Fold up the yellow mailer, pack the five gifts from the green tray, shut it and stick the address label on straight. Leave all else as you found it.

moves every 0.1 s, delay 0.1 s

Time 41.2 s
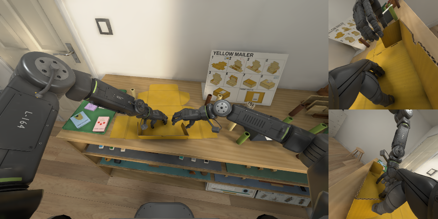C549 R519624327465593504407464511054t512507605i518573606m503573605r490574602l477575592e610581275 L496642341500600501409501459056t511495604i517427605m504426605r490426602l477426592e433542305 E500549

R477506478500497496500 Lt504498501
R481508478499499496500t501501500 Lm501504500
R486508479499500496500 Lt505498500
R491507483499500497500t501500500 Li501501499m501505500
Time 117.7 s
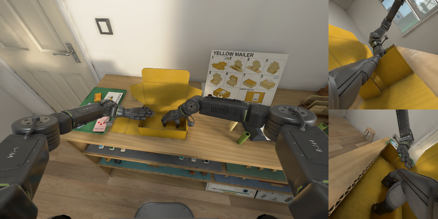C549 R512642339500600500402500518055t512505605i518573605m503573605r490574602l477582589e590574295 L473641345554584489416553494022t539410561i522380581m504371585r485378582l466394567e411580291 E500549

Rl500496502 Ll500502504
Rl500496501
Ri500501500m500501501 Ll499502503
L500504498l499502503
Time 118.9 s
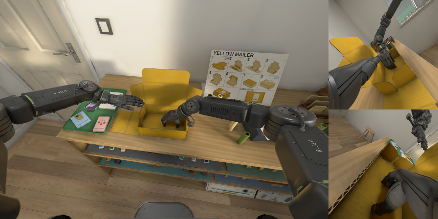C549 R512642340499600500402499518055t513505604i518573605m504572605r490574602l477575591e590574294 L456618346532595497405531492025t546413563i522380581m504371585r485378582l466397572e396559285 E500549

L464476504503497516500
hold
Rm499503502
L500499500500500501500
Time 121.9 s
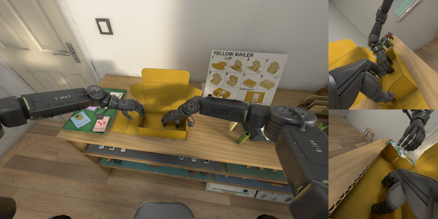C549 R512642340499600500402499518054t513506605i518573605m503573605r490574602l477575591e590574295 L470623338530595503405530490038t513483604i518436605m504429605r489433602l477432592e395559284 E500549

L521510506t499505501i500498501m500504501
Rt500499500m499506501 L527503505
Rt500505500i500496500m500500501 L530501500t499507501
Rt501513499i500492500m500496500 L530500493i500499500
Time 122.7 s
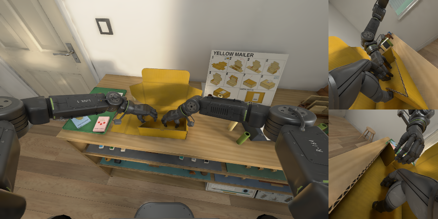C549 R512642340500600500402500518038t513516604i518564605m503571605r490574602l477575591e590574295 L486627337530595503405530490041t512488605i518435606m504434606r489434602l477433592e402560290 E500549

Rt500495500i500506500 L487489507
Rt499493500m500501500 L483477507
Ri500506500 L485471505t500499500
Rt499492501 L490477502
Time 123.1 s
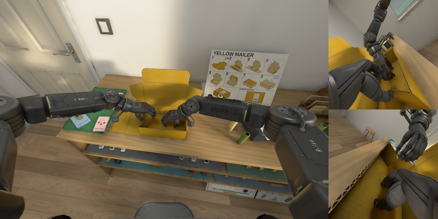C549 R511642339499600500402499518038t513517604i518565605m504571605r490574602l477575591e590574294 L482624339531595503405531490041t513488605i518435606m504434606r489434602l477433592e401559289 E500549

Rt500492501i500507501
Rt500491501
hold
hold
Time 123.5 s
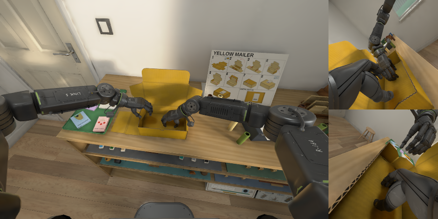C549 R512642340499600500402499518042t513514604i518567605m504572605r490574602l477575591e590574294 L480618340531595503405531490040t513487605i518435606m504434606r489434602l477433592e399555287 E500549

Ri500505500
Rm500501500 L500499500
L495497514
L487495534
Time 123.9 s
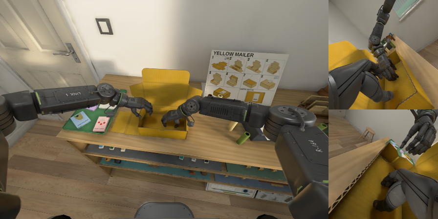C549 R512642340499600500402499518044t513514604i517568605m504572605r490574602l477575591e590574295 L479618341531595503405531490040t513487605i518435606m504434606r489434602l477433592e399555288 E500549

Rt499493500 L482501546
L482511545
L488521531
L495528514
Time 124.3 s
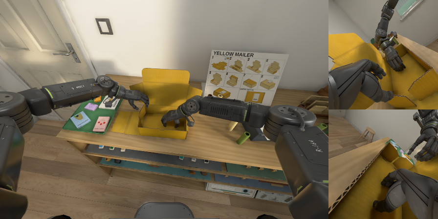C549 R511642339499600500402499518045t513512604i517568605m504572605r490574602l477575591e590574294 L473620356531595503405531491040t513487605i518435606m504434606r489434602l477432592e407561293 E500549

L505524500
L515515491500499500500l499500500
L523506490
L528501492
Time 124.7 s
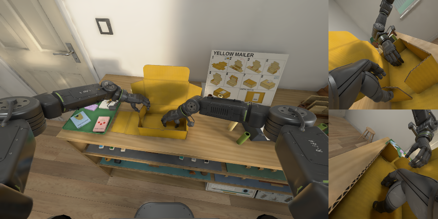C549 R512642339499600500402499519046t513511604i517568605m504572605r490574602l477575591e591574294 L477627355531595503405531490040t513487605i518435606m504434606r489434602l477432592e409564294 E500549

L530500498
L530500503
L523500505
hold
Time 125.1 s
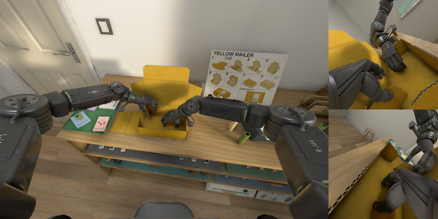C549 R512642339499600500402499519046t513511604i517568605m504572605r490574602l477575591e590574294 L487627355531595503405531490040t512488605i518435606m504434606r489434602l478433592e414564297 E500549

L500497499l499499500
L490494496t500499500e493492498
L483483495e485485493
L481471497
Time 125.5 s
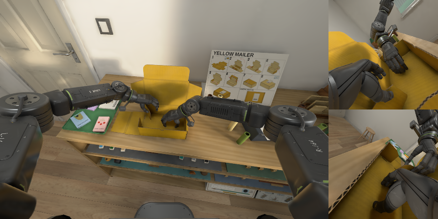C549 R511642339499600500402499519046t513511604i517568605m504572605r490574602l477575591e590574294 L485625354531595503406531490040t513487605i518435606m504434606r489434602l477432592e412562296 E500549

L486472498
L493483499
hold
hold
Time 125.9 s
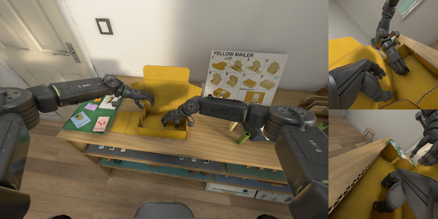C549 R512642339499600500402499519046t513511604i517568605m503573605r490574602l477575591e590574294 L481618354531595503405531490040t513487605i518435606m504434606r489434602l477432592e408558294 E500549

hold
hold
hold
L476505496500500504500
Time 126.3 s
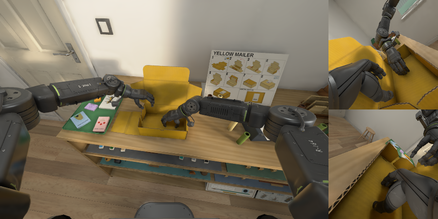C549 R511642339499600500402499519046t513511604i517568605m503573605r490574602l477575591e590574294 L481618354531595503405531490040t513487605i518435606m504434606r489434602l477432592e408558294 E500549

R501508498 L451511493499500508500
R501509498 L433515490499500511500
R501510498 L429516490499500512500
L429516490499500513500
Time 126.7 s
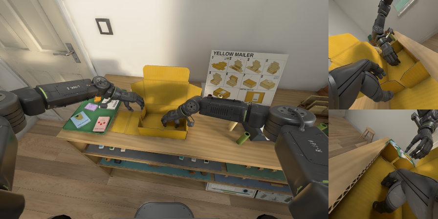C549 R511642340499600500402499519047t513511604i517568605m503572605r490574602l477575591e590574295 L464621352522597503403522489040t513487605i518435606m504434606r489434602l477432592e403557291 E500549

L431520491498500512500
L444534493498501510500
L459545496499501507500
L478538498
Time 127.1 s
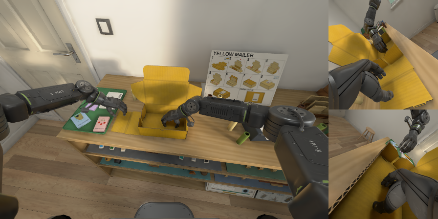C549 R512642340499600500402499519047t513511604i517568605m503572605r490574602l477575591e590574295 L440633349509600501401509490040t513487605i518435606m504434606r489434602l477432592e397559285 E500549

L491520499
hold
hold
hold
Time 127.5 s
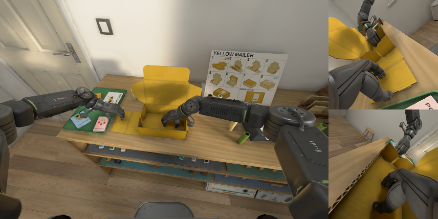C549 R511642340499600500402499519047t513510604i517567605m503572604r490574602l477575591e590574295 L437638349507600501401507490040t513487605i518435606m504434606r489434602l477432592e397562285 E500549

hold
hold
L501500501
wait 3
L500506501
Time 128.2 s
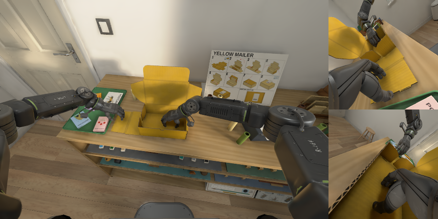C549 R511642340499600500402499519047t513510604i517568605m503572604r490574602l477575591e590574295 L438638349507600501401507490040t513487605i518435606m504434606r489434602l477432592e397562285 E500549

L500511501499499499500
L500513501
L501510500
L503505500500500499500
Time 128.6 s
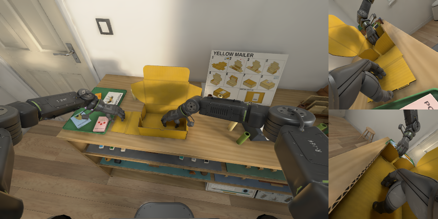C549 R511642340499600500402499519047t513510604i517567605m503572604r490574602l477575591e590574295 L437642349508600500401508489040t513487605i518435606m504434606r489434602l477432592e398564286 E500549

L505501499501500498500
L507501499
L509501499
L509502499
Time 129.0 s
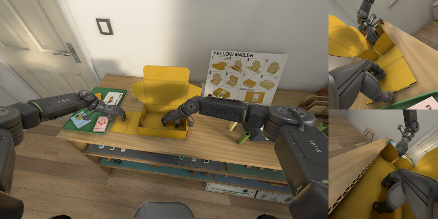C549 R512642340499600500402499519047t513510604i517567605m503572604r490574602l477575591e590574295 L439642349510600501401510489042t512490605i518435606m504434606r489434602l477432592e399565286 E500549

L509501499
L507500499t501494500
L505498500t502492500
L503495500t502491500
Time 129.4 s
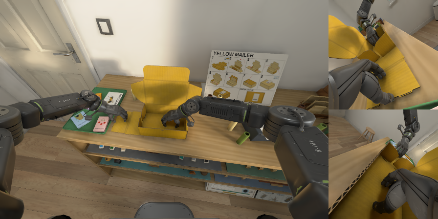C549 R512642340499600500402499519047t513510604i517567605m503572604r490574602l477575591e590574295 L441642349509600501401509489044t511491605i518435606m504434606r489434602l477432592e399564286 E500549

L503491500t503491500
L504486500t503490499
L506483499
L510480499t503489499
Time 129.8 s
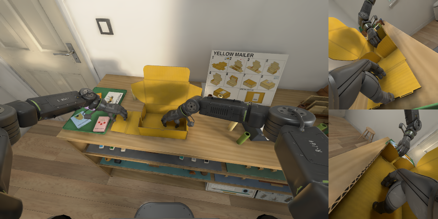C549 R512642340499600500402499519047t513510604i517567605m503572604r490574602l477575591e591574295 L442638349510600501401510489045t512492605i518435606m504434606r489434602l477432592e398562286 E500549

L513477499t503487499
L518476498t503486499e500483503
L522477498t504484499e501485503
L524481498t504483498e503486504
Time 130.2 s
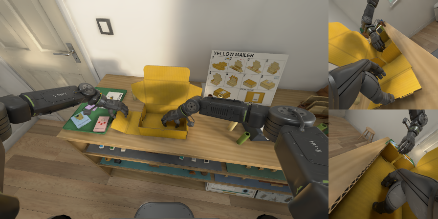C549 R512642340499600500402499519047t513510604i517567605m503572604r490574602l477575591e591574295 L445631349509600502401509489046t511493605i518435606m504434606r489434602l477432592e397558285 E500549

L522485498t504481498e502491502
L509489499t504480498
L494493500t504479497
L478502502t504482497
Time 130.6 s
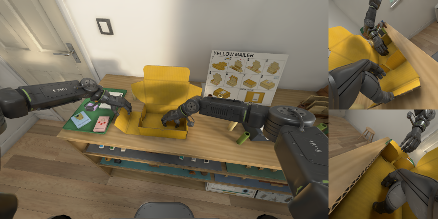C549 R511642340499600500402499519047t513510604i517567605m503572604r490574602l477575591e590574295 L449624348509600501401509489034t514481604i518435606m504434606r489434602l477432592e397553286 E500549

L468510503t501495499
L467521503t498509502
L474527502t497513503
L485522501
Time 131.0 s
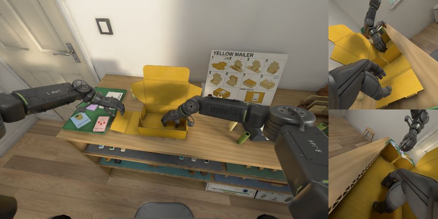C549 R512642340499600500402499519047t513510604i517568605m504572604r490574602l477575591e590574295 L438630349510599501401510489034t514481604i518435606m504434606r489434602l477432592e396558284 E500549

hold
hold
hold
hold
L501512500500499497500
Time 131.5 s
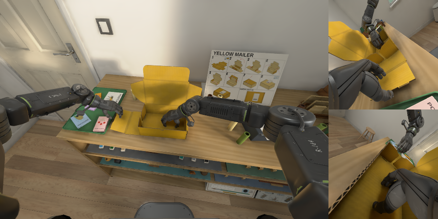C549 R511642340499600500402499519047t513510604i517568605m504572604r490574602l477575591e590574295 L437633349510599501401510489039t513486605i518435606m504434606r489434602l477432592e396559284 E500549

L502521500500499494500
L505522499501499492500
L508512499501499492500
L512502498501500491500
